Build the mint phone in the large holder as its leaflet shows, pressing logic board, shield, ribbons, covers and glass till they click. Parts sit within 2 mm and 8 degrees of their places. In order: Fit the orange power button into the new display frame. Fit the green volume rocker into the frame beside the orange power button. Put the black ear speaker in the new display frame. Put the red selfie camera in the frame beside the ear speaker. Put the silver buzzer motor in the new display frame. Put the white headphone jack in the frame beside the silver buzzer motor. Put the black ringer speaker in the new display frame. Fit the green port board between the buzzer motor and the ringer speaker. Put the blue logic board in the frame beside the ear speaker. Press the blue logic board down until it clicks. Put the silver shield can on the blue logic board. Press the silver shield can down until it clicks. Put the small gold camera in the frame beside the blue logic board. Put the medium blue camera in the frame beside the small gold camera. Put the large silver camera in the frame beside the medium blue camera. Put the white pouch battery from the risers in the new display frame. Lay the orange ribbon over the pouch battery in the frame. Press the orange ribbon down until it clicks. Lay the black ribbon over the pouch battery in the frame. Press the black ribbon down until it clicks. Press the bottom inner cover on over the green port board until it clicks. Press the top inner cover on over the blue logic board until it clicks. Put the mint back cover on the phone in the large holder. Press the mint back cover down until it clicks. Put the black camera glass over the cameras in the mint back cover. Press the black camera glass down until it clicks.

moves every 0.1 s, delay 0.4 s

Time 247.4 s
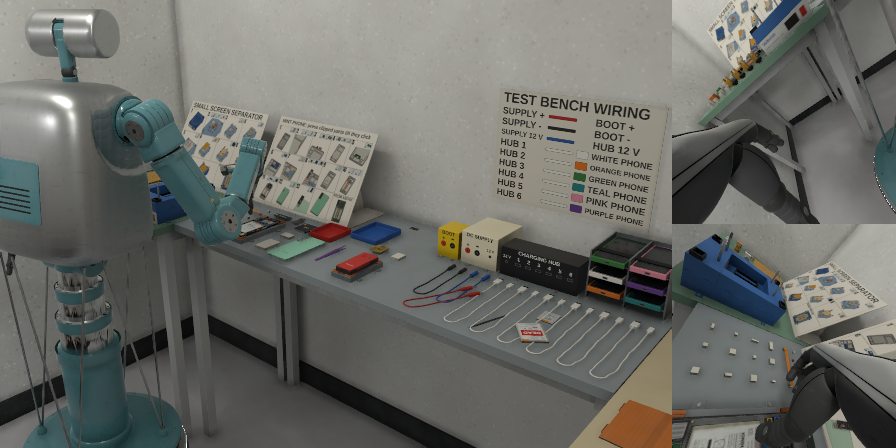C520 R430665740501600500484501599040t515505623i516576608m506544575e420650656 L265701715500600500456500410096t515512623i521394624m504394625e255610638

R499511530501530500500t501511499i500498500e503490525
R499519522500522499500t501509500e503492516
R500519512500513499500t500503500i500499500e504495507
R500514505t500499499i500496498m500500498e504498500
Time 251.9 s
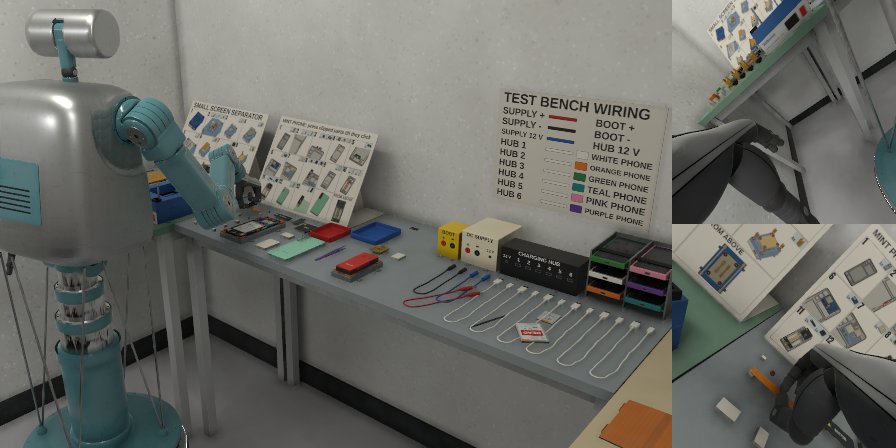C520 R427678768500600500567500574000t517537606i519553607m506544566e416647678 L265701715500600500456500410096t515512623i521394624m504394625e255610638

hold
hold
R500496496499496500500
R501492491499491500500
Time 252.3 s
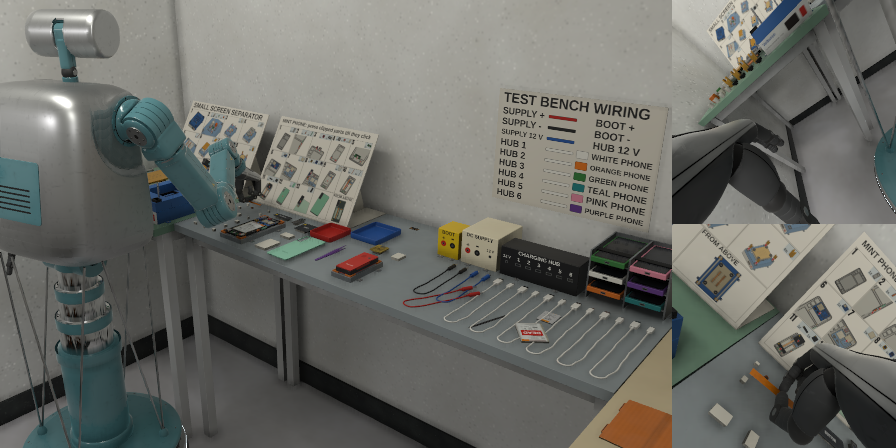C520 R427674768500600501567499574000t518537606i520553608m506545565e416646679 L265701715500600500456500410096t515512623i521394624m504394625e255610638

R502493482500483500500
R502496474500475500500
R502498468500469500500
R502499465500466500500
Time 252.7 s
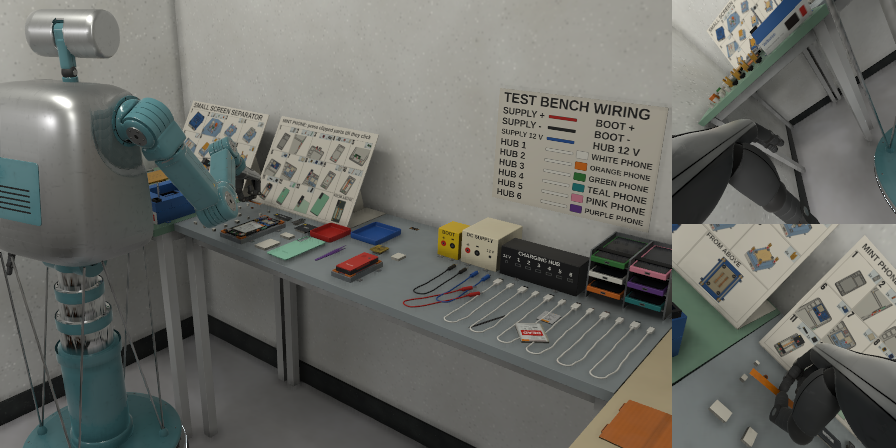C520 R427672767500600500564500577000t518537606i520553608m506545565e417646679 L265701715500600500456500410096t515512623i521394624m504394625e255610638

R502500464500465500500
R503500464500465500500
R503500464500465500500
R503500464500464500500
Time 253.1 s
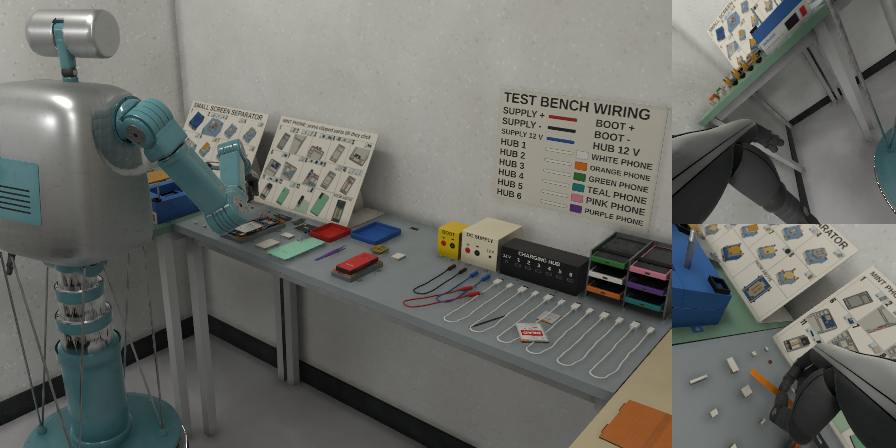C520 R428671756501600500531499595000t518537606i520552608m506545565e426645666 L265701715500600500456500410096t515512623i521394624m504394625e255610638

R503500463500464500500
R503501464501465501500
R503503468501469501500
R503506474500475501500
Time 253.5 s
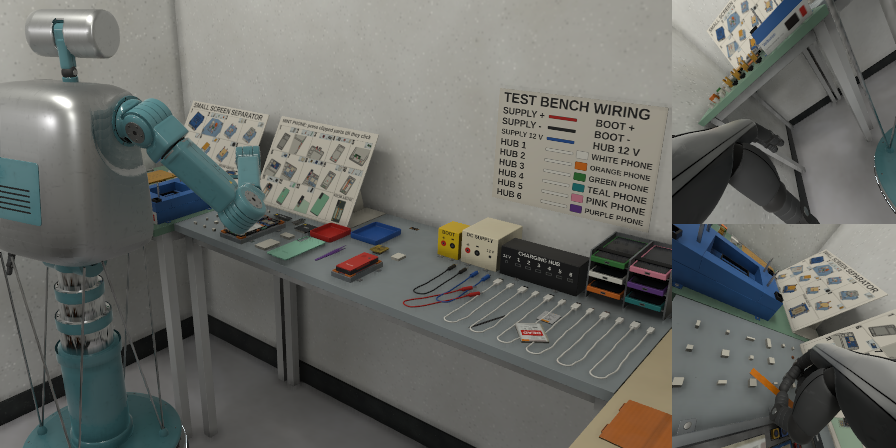C520 R429671740502600501480499598000t518538606i520552607m506545565e438637648 L265701715500600500456500410096t515512623i521394624m504394625e255610638

R502509485499485500500
R500511494499494500500
R500508499
R500503500
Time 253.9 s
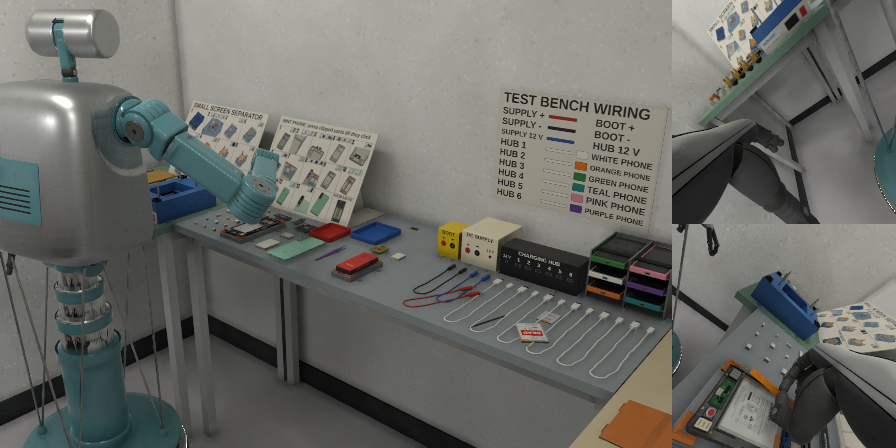C520 R430671726501600504437498578000t518538606i520552607m506545565e446626637 L265701715500600500456500410096t515512623i521394624m504394625e255610638

R500500500500500500500
hold
hold
hold
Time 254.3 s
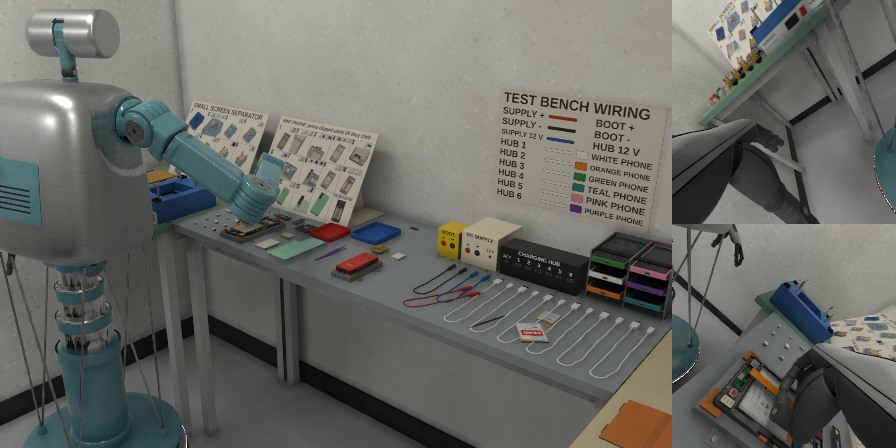C520 R430675723501600503430498572000t518538606i520552607m506545565e446626636 L265701715500600500456500410096t515512623i521394624m504394625e255610638

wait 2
R500503500501504497500
R500505500501508495500
R500504500501506496500
R500503500
R500503500
R500502500
